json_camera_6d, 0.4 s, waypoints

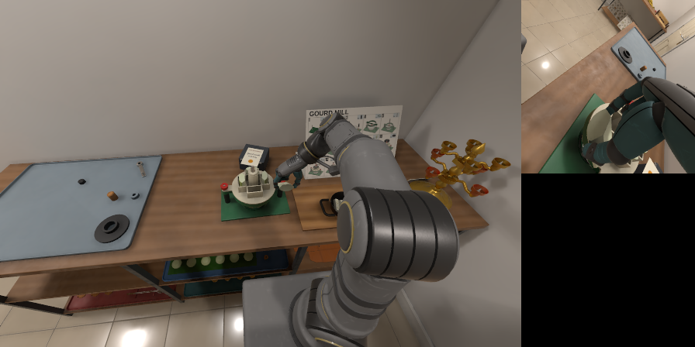R 77 39 585, 0 68 73, -99 8 -8, 27, tips 13 11 104, 13 64 105, 6 37 55. Base. Head -6 47. Camera 661, 0 -68 -73
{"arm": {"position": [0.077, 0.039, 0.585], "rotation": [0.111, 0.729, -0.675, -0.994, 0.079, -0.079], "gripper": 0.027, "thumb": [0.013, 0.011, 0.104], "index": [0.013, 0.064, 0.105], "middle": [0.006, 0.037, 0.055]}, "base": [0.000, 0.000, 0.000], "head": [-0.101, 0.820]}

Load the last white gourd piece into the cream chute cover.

{"arm": {"position": [-0.012, 0.023, 0.615], "rotation": [0.115, 0.359, -0.926, -0.992, 0.082, -0.091], "gripper": 0.012, "thumb": [0.013, 0.017, 0.104], "index": [0.013, 0.058, 0.104], "middle": [0.006, 0.037, 0.055]}, "base": [0.000, 0.000, 0.000], "head": [-0.103, 0.820]}
